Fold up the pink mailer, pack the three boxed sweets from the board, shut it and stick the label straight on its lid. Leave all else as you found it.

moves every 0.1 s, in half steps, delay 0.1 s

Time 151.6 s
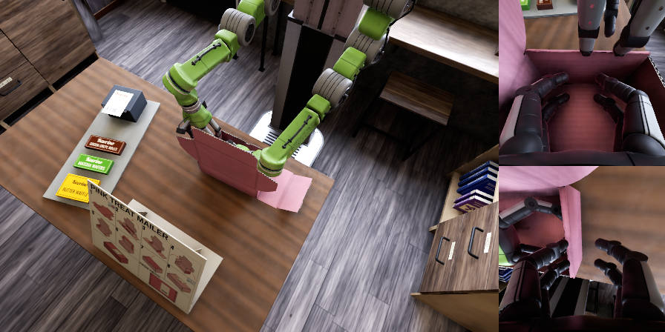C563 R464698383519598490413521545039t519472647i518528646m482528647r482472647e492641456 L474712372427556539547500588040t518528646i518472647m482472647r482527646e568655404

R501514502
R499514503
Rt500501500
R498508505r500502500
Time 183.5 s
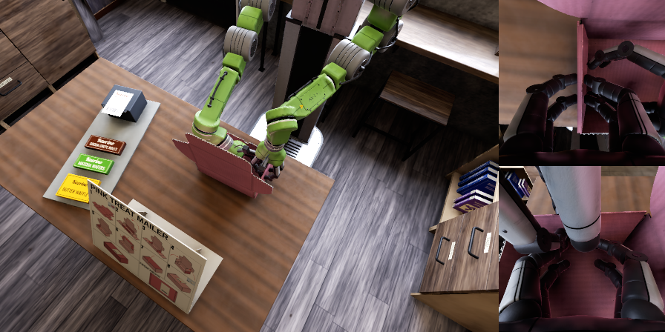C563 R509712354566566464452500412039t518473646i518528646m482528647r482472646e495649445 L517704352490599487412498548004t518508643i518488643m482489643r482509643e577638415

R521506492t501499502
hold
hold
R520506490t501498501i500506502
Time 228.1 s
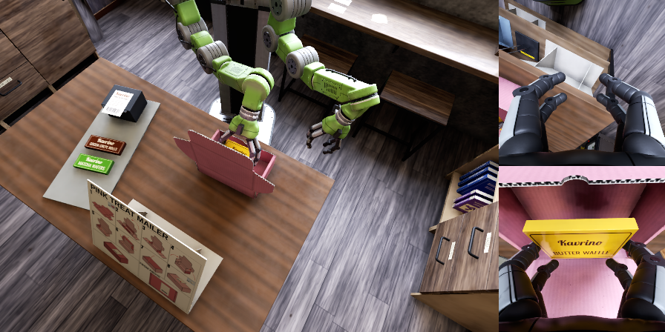C563 R492696362474583451588500453116t518433646i518565645m482549647r482452647e469670453 L568708383470595492594529481050t519533647i518467647m482467647r482533647e552672452

R504548512t500507502i500489502
R500538504t500511502i500483502m500495500r500505500
R499534503t500515502i500478502m500489499r500511499
R499534503t500516502i500475502m500487499r500513499
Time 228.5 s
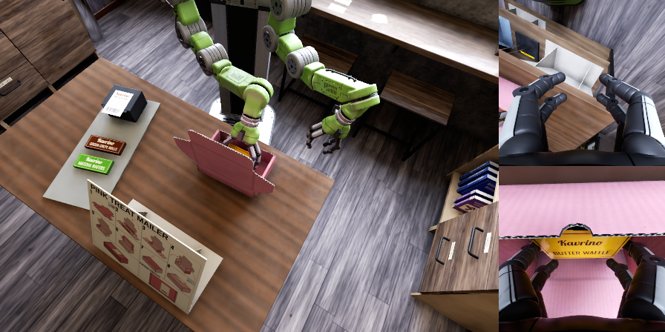C563 R492707364474584452588500453115t518434646i518565645m482547647r482453647e468675456 L568708383470595492594529481050t519533647i518467647m482467647r482533647e552672452

R498532501t500513502i500478502m500494500r500506500
R499526503t500510502i500482503m500502501r500498501
R499512503t500508501i500484502m500507500r500493500
Rt500505501i500492501m500502500r500498500
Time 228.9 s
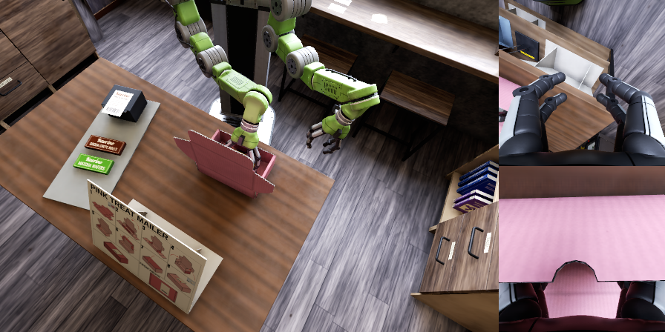C563 R492713364474584452588500453115t518434646i518565645m482540647r482460647e467678457 L568708383470595492594529481050t519533647i518467647m482467647r482533647e552672452

Rt500501500i500499500m500497499r500503499
Rt500500501i500501500
Rt500499501i500501501m500499500r500501500
Rt500499500i500501500m500502500r500498500
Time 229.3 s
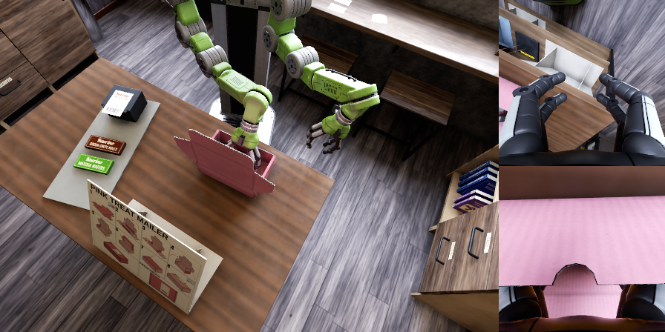C563 R493713364474584452588500453119t518432646i518567645m482539646r482461646e467678457 L568708383470595492594529481050t519533647i518467647m482467647r482533647e552672452

Rt500498499i500501500m500503500r500497500
Rt500495500i500506501m500512500r500487500
Rt500495501i500510500m500523500r500477500
Rt500493499i500512496m500529500r500471500
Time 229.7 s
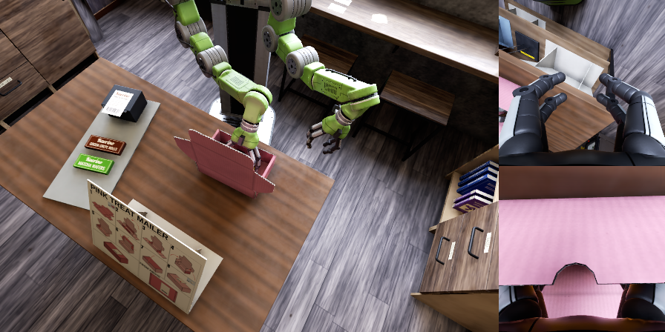C563 R493713364474584452588500453126t518428646i518573645m482548647r482452647e467678457 L568708383470595492594529481050t519533647i518467647m482467647r482533647e552672452

Rt500492497i500508496m500522499r500478499
Rt500495498i500503498
Rt500500501i500499501
Rt500504502i500497502
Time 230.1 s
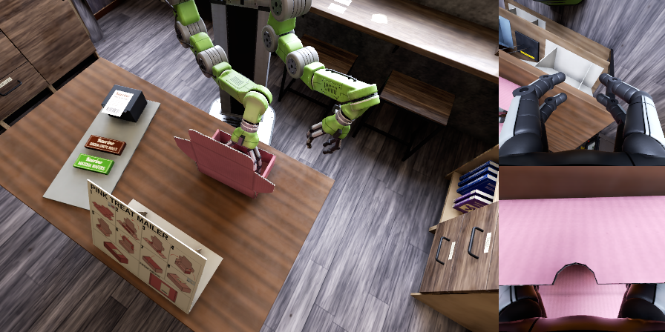C563 R493713364474584452588500453126t518420644i518581642m482574646r482426646e467678457 L568708383470595492594529481050t519533647i518467647m482467647r482533647e552672452

Rt500505502i500496503
Ri500495503
hold
hold
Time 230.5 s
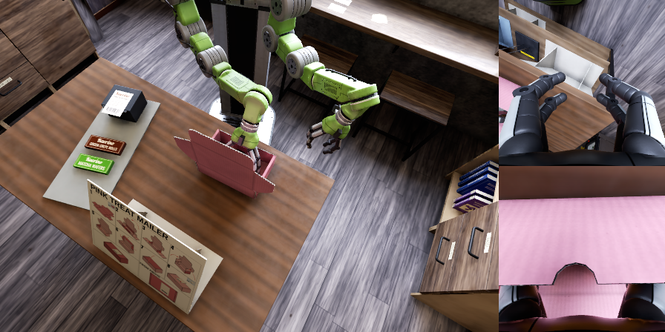C563 R492713364474584452588500453126t518425646i518577645m482574646r482426646e467678457 L568708383470595492594529481050t519533647i518467647m482467647r482533647e552672452

hold
hold
R496498502
hold
hold
Ri500499500
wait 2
R498474501
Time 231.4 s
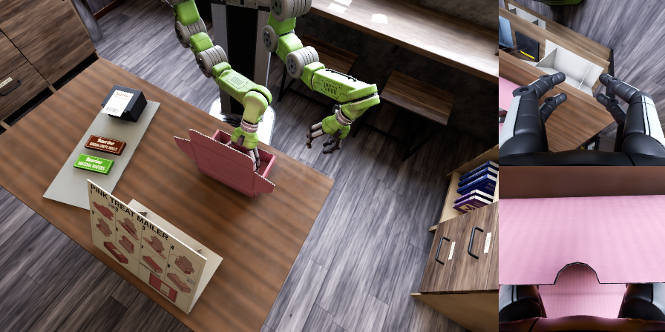C563 R492713364474584452588500453126t518425646i518574646m482574646r482426646e467678457 L568708383470595492594529481050t519533647i518467647m482467647r482533647e552672452

R498450501
R499438503
R497436504t500499499i500502499m500502499r500498499
R490418507t500493496i500507496m500507496r500493496
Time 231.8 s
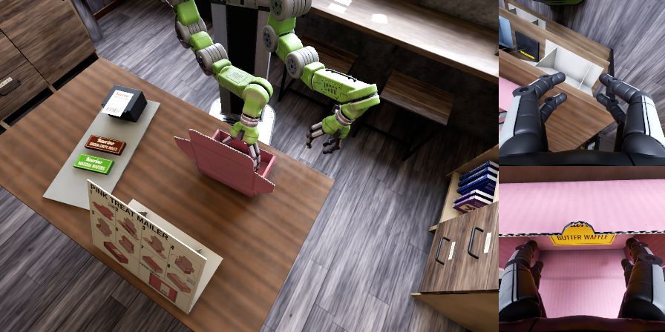C563 R492704364475584452589500454126t518425646i518574646m482574646r482426646e468675456 L568708383470595492594529481050t519533647i518467647m482467647r482533647e552672452

R475404517t500491495i500509495m500509495r500491495
R445424539
R416456556
R399482566i500502499m500502499r500498499
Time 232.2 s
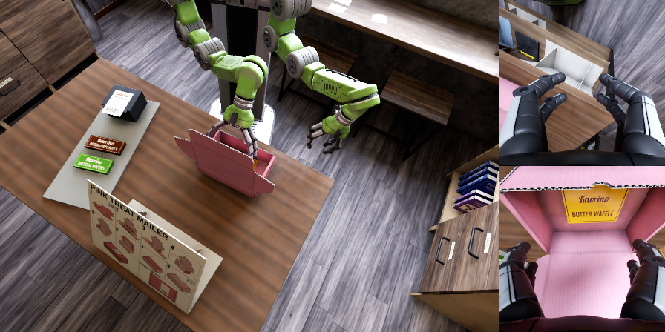C563 R485688369475584451589500454126t518417641i518583641m482583642r482418641e466670457 L568708383469595492594529481050t519533647i518467647m482467647r482533647e552672452

R395494568
R396500570503498501500e445534556 Le501500497
R398502569504496500500
R398502569506496499500
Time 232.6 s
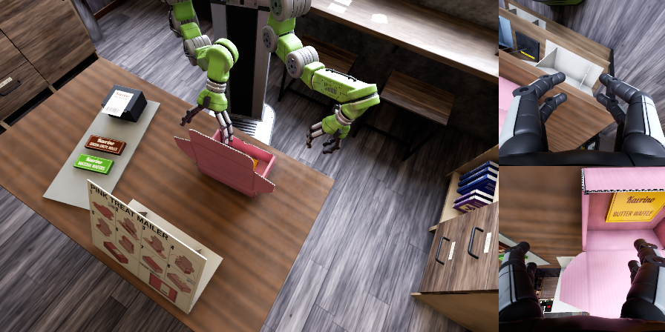C563 R464686382476584451590499455126t518416641i518584641m482584641r482416641e454676470 L568708383469595492594529481050t519533647i518467647m482467647r482533647e552672452

R395500568506496499500
R393500567506494499500
R392502561506494499500
R386502546506494499500
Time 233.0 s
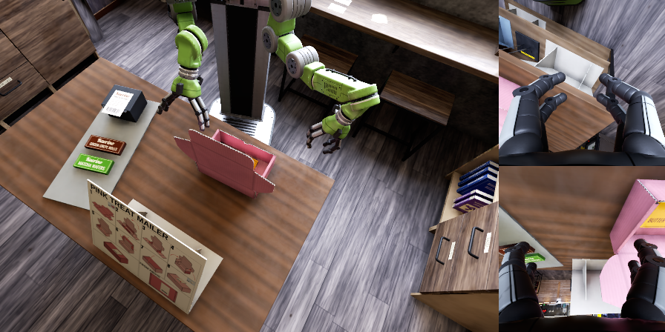C563 R442686396480586452591499460126t518416641i518584641m482584641r482416641e443680483 L568708383469595492594529481050t519533647i518467647m482467647r482533647e552672452

R384502527506494499500
R383502498504494500500
R385502472504494500500
R390502450504492500500
